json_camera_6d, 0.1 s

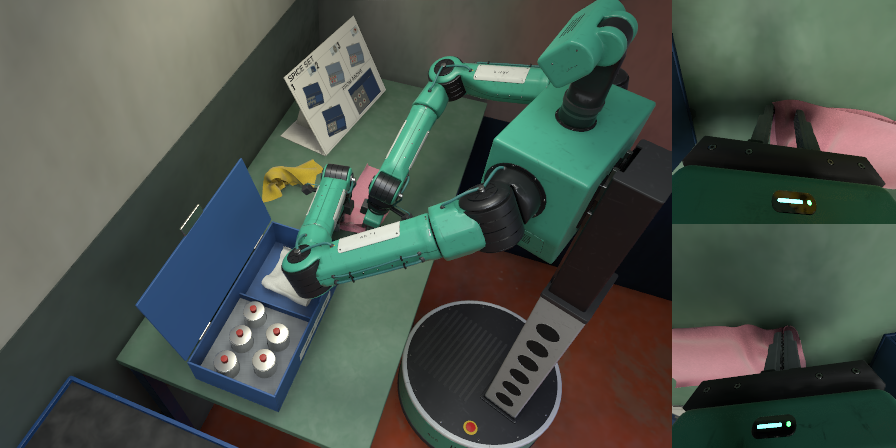R 103 12 1606, -14 52 85, -37 76 -53, 2. L 8 -3 1626, 2 59 81, 36 -75 55, 30. Base. Camera 2135, -1 -62 -78
{"right": {"position": [0.103, 0.012, 1.606], "rotation": [0.918, 0.387, -0.083, -0.370, 0.765, -0.528], "gripper": 0.002}, "left": {"position": [0.008, -0.003, 1.626], "rotation": [-0.931, -0.281, 0.232, 0.364, -0.755, 0.546], "gripper": 0.030}, "base": [0.000, 0.000, 0.000]}

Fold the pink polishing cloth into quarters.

{"right": {"position": [0.103, 0.012, 1.606], "rotation": [0.918, 0.387, -0.083, -0.370, 0.765, -0.528], "gripper": 0.000}, "left": {"position": [0.010, -0.002, 1.632], "rotation": [-0.931, -0.279, 0.236, 0.364, -0.760, 0.539], "gripper": 0.026}, "base": [0.000, 0.000, 0.000]}
